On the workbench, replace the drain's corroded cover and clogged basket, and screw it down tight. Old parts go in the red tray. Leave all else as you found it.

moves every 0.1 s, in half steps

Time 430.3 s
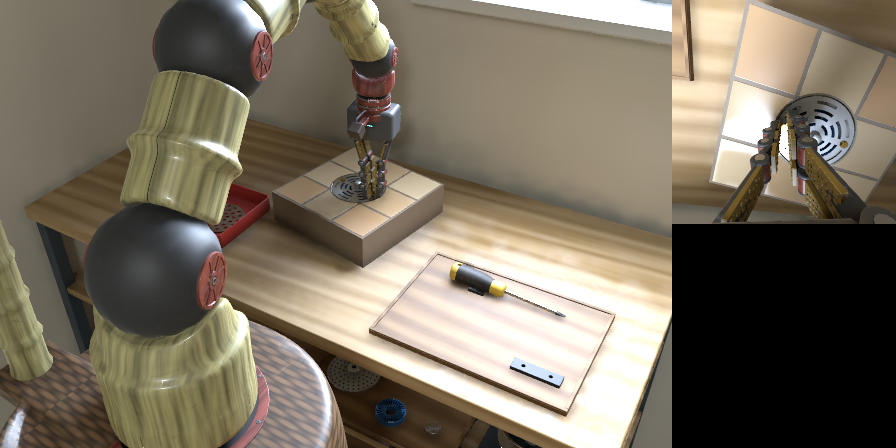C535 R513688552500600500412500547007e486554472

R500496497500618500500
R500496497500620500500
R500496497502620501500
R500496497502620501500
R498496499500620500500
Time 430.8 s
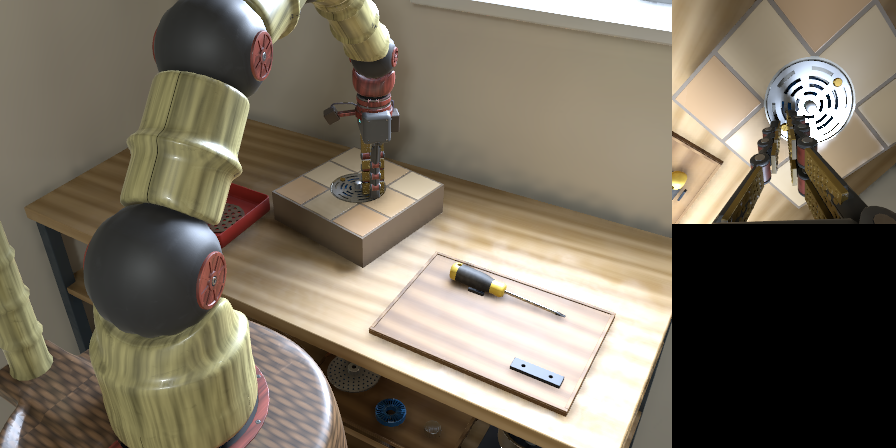C535 R512688552500600499487501599007e486554472

R498496499500620500500
R498496499500618500500
R498496499500618500500
R498496499500620500500
R498496499501620498500
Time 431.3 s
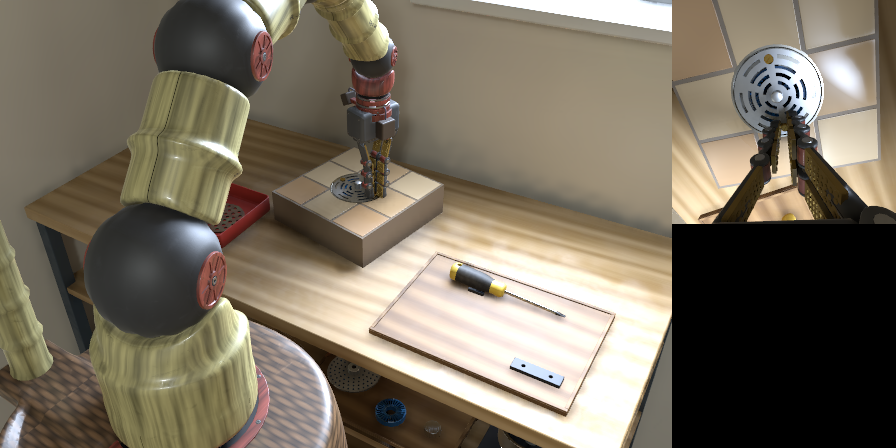C535 R512688552500600499586501552007e486554473

R498496499501620498500
R500496500502612501500
R500496500502572501500
R500496497500530500500
hold
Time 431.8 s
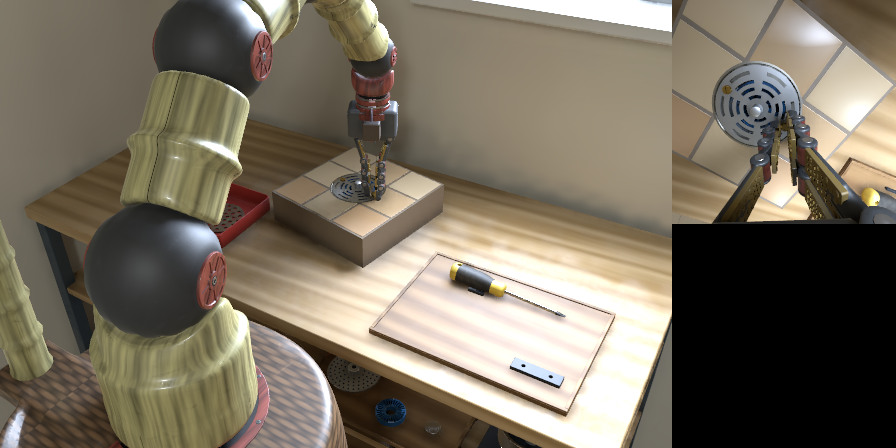C535 R512688552500600499600500490007e486554473

hold
R500494497502494501509
R500494497502492501500
R500492497500490500500
R500492497500482500500
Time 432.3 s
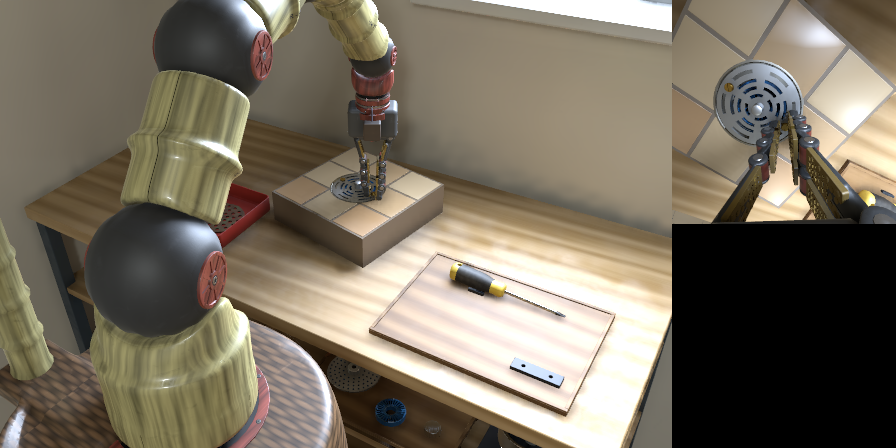C535 R512688552500600499600500494010e486554472

R500492497500446500500
R501492496500408500500
R501490496500386500500
R501490496502382501500
R501492496502380501500
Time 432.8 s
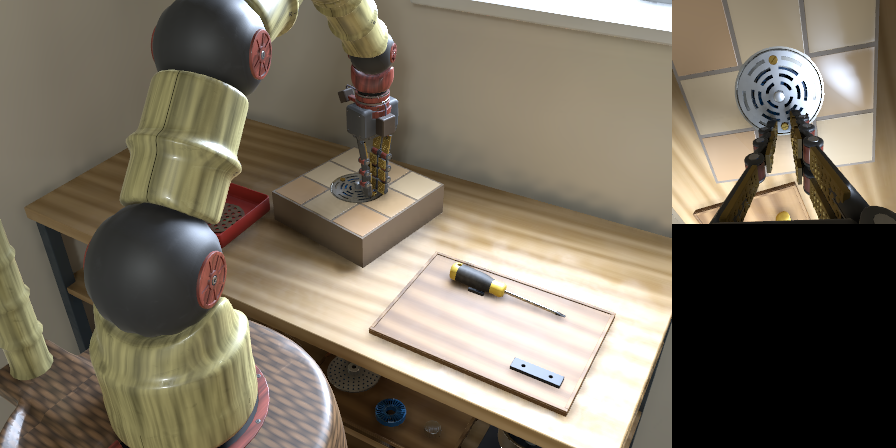C535 R512686552500600500569500572017e485553472

R504494495500380500500
R502496497500380500500
R502496497500380500500
R501496496500380500500
R501496496500380500500
